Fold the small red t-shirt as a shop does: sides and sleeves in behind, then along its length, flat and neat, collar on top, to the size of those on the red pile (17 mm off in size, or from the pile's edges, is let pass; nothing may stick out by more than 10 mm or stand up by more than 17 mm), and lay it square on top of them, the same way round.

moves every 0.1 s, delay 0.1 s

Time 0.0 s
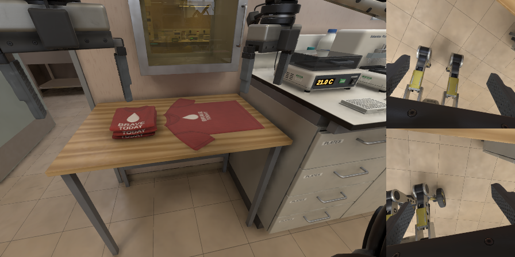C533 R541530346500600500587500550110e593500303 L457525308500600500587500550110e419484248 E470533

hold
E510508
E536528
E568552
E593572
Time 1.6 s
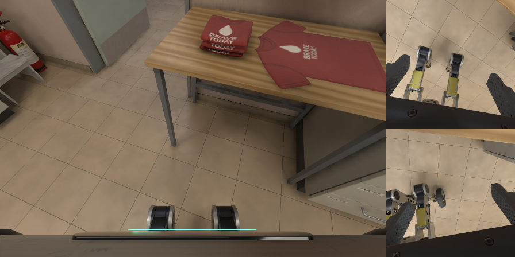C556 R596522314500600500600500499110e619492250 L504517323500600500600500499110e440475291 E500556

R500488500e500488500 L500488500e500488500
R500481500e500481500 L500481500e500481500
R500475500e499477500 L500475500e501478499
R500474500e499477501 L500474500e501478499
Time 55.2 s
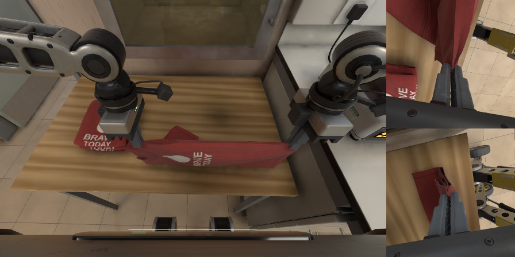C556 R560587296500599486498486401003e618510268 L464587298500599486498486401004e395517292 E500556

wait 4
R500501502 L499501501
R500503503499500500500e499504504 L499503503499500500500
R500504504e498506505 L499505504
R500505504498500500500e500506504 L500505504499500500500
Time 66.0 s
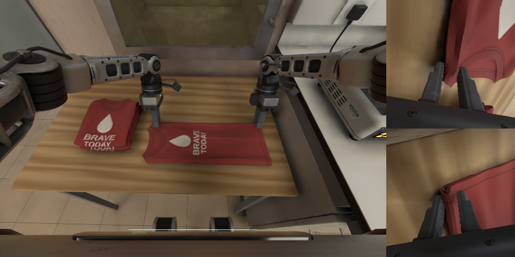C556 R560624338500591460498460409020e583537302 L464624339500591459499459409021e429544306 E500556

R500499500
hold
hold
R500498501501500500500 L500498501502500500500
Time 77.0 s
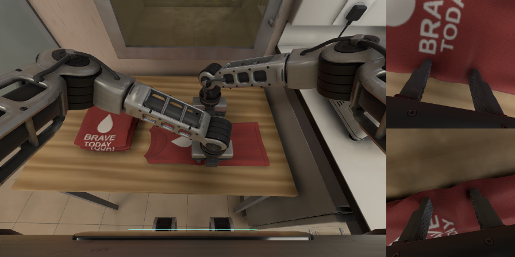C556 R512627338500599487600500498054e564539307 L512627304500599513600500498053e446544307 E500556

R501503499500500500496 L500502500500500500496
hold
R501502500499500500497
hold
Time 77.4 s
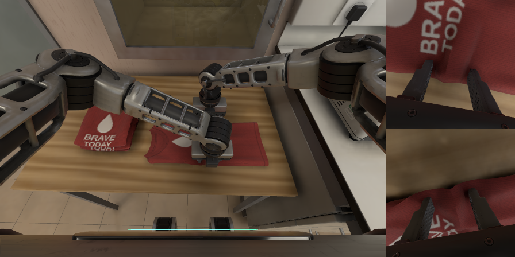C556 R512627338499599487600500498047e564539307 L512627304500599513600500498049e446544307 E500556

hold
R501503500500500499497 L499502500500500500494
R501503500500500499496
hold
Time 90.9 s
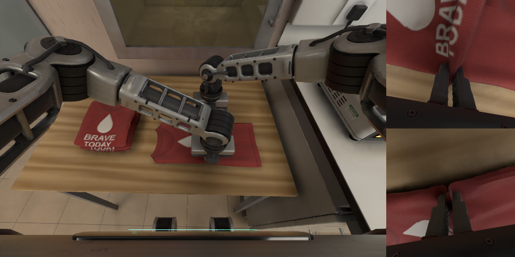C556 R513620338500599487600500498007e566534307 L511620304500599513600500497007e445539308 E500556

R500488500e502493501 L500488500
R500488500e503492500 L500488500
R500487501 L500487500
R500486500 L500486500
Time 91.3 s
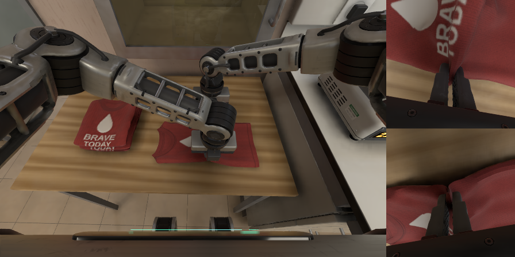C556 R512614338500599487600500498007e567530308 L511614304500599513600500497007e444535309 E500556

R500486500 L500486500
R500486500 L500486500
R500486500 L500486500
R500485500 L500485500
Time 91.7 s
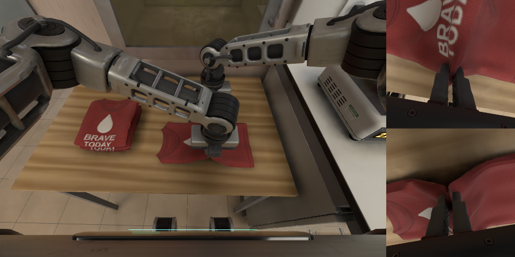C556 R513608338500599487600500498007e568527307 L511608304500599513600500497007e443532309 E500556

R500484500 L500485500
R500484500 L500484500
R500484500 L500484500
R500484500 L501484500
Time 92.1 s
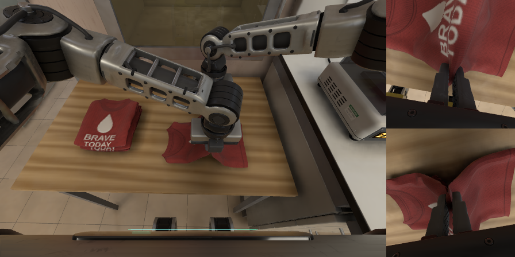C556 R513601338500599487600500498007e570523307 L511601304500599513600500497007e442529310 E500556

R499483500 L500484500
R500482500 L500483500
R500483499e503495499 L500482500e499487500
R500482500e501489499 L500482501
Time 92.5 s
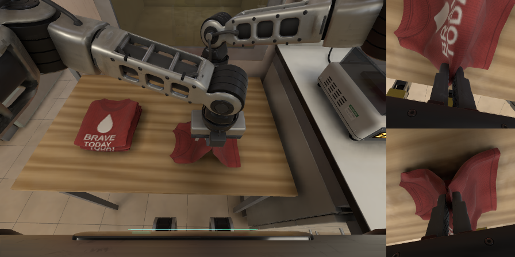C556 R513594338500599487600500498007e571519307 L511594304500599513600500497007e442524310 E500556

R500482500 L500482500
R499482500 L500482500
R500483500 L500483500
R501482500 L500483500
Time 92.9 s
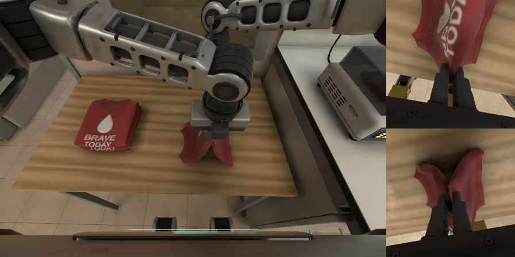C556 R512586338500599487600500498007e571515306 L511586304500599513600500497007e441520310 E500556

R500483500 L501483500
R500484500 L500484500
R500485500 L500485500
R500486500500501500500 L500485500
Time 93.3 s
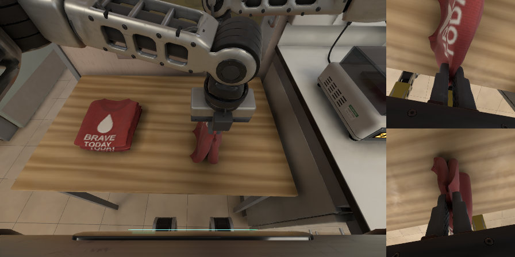C556 R512579338500599487600500498007e572511306 L511579304500599513600500497007e441516309 E500556

R500486500 L499485500500501500500
R501486501500503500500 L498486501500502500500
R502486501500504500500 L497487501500504500500
R502487501500505500500 L496487501500506500500
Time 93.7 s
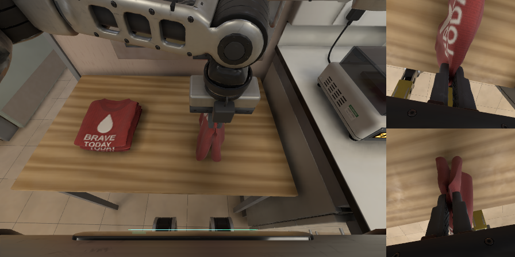C556 R513573338499599487600500494007e573509305 L511573304501599513600500495007e439513309 E500556

R502487501500507500500 L494487502500507500500
R503488501500508500500 L494488502500507500500
R503489501500508500500 L494489502500508500500
R503489500500509500500 L493490503500509500500
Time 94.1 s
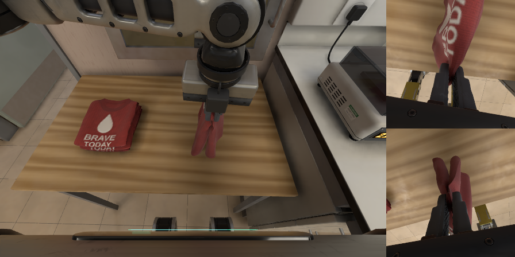C556 R514567338498599487599500484007e574506304 L508567305502599513599500484007e436511308 E500556

R503490500500509500500 L493490503500509500500
R503492500500509500500 L493491503500509500500
R503493500500509500500 L493493503500509500500
R503493500500509500500e502492497 L493494503500508500500
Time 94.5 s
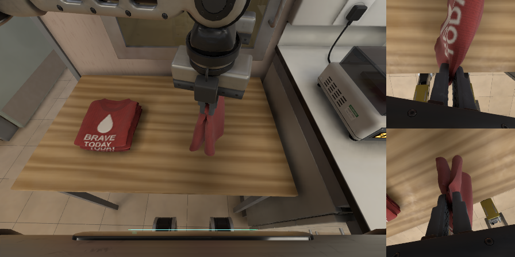C556 R515563338496599488596500471007e576504303 L505563306504599512596500471007e431510308 E500556

R503493500500509500500 L493494503500508500500
R503494500500509500500 L493494504500509500500
R503495500500509500500 L493495504500510500500
R502496500500510500500 L492495504500510500500
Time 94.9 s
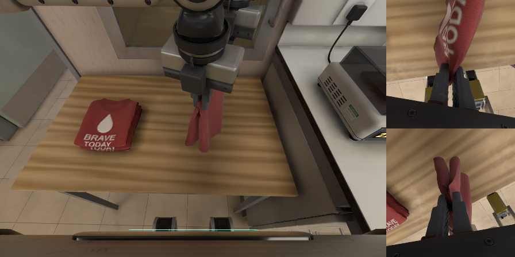C556 R517560338495599489591500458007e577501301 L502560308505599512591500458007e427510307 E500556

R502496499500510500500 L491495504500510500500
R502496499499510500500 L491496505500510500500e490499497
R502496499500510500500 L492497505500510500500e490499497
R502496499500510500500 L492497506500510500500e491499497
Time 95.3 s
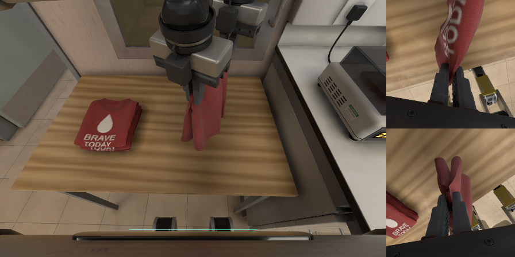C556 R517559338493599489583500445007e579500300 L499558310507599511584500445007e422510306 E500556

R501497498500510500500 L492497505500510500500
R501498498500510500500 L493497505500509500500
R501498498500509500500 L493498505500509500500
R501498498500509500500 L493498506500509500500
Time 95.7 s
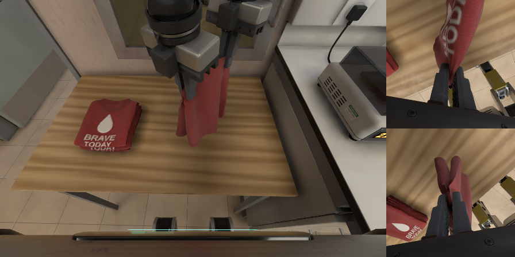C556 R518557337492599490574500433007e580499299 L495557312509599509575500434007e418511305 E500556

R501498498500509500500 L493498505500509500500
R501498498500508500500 L494499505500508500500
R500499498500507500500 L495499505501507501500
R500500499
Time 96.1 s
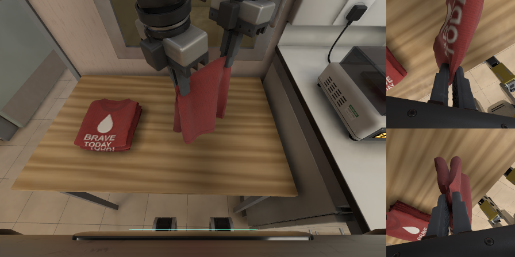C556 R518557336491599492565500424007e582498298 L493557314510599508566500425007e416512304 E500556

L499500501500502500500
L500500500
hold
hold
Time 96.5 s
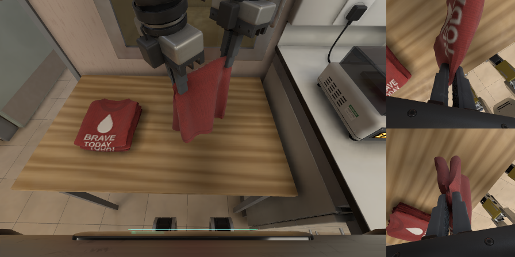C556 R518557336490599492564500423007e582498298 L492557315510599508563500423007e416512304 E500556

hold
hold
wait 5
B500500503
B500500514
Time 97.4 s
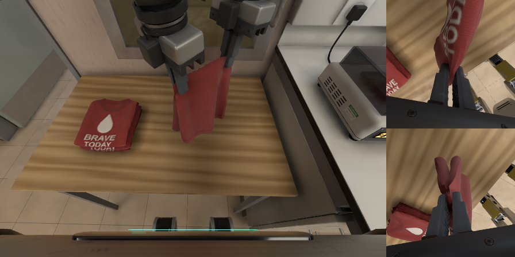C556 R518557336490599492564500423007e582498298 L492557315510599508563500423007e415512304 E500556

B500500529
R498500500 L498500500 B500500543
B500500554
B500500563
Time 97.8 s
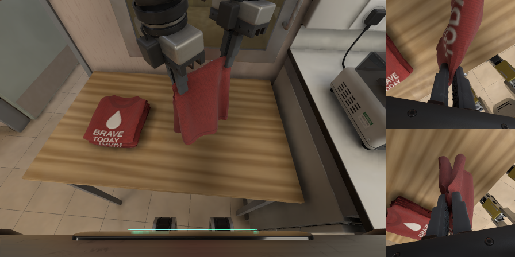C556 R518557336490599492564500423007e581498298 L492557315510599508563500423007e415512304 E500556

L500500500500499500500 B500500570
B500500573
R499500500 B500500571
B500500567
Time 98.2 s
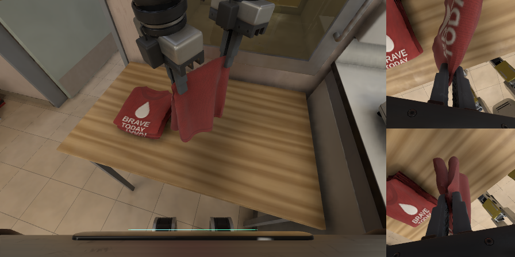C556 R518557336490599492564500423007e579498301 L492557315510599508564500423007e413512301 E500556

B500500560
B500500550
R501499500 B500500537
B500500523
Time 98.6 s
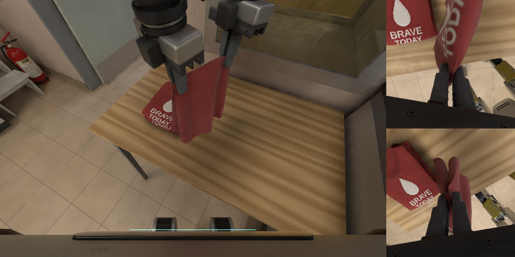C556 R518557336491599492564499423007e581498299 L492557315510599508564500423007e415512303 E500556

R502500500
L501500500
hold
hold
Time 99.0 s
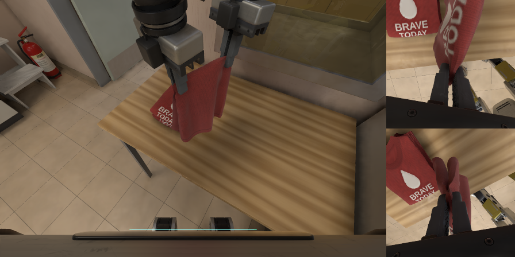C556 R518557336490599492564500423007e582498298 L492557315510599508564500423007e415512304 E500556

hold
hold
hold
hold
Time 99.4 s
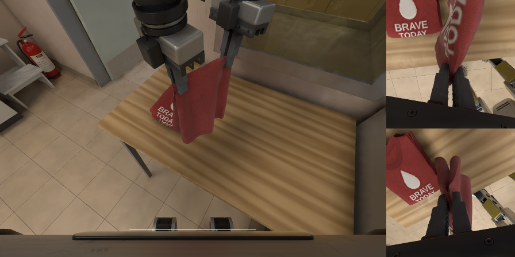C556 R518557336490599492564500423007e582498298 L492557315510599508564500423007e415512304 E500556

hold
hold
hold
hold
